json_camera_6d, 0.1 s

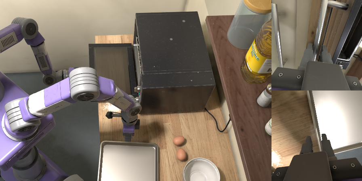R -35 205 1595, -6 64 77, -2 77 -64, 26. L -225 -80 1856, 99 -5 14, 9 -52 -85, 23. Camera 1545, 6 -52 -85
{"right": {"position": [-0.035, 0.205, 1.595], "rotation": [0.998, 0.060, 0.033, -0.025, 0.769, -0.638], "gripper": 0.026}, "left": {"position": [-0.225, -0.080, 1.856], "rotation": [-0.120, -0.854, 0.507, 0.095, -0.518, -0.850], "gripper": 0.023}}

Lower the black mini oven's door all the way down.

{"right": {"position": [-0.035, 0.205, 1.595], "rotation": [0.998, 0.059, 0.033, -0.025, 0.769, -0.638], "gripper": 0.026}, "left": {"position": [-0.225, -0.081, 1.857], "rotation": [-0.124, -0.853, 0.507, 0.099, -0.519, -0.849], "gripper": 0.029}}
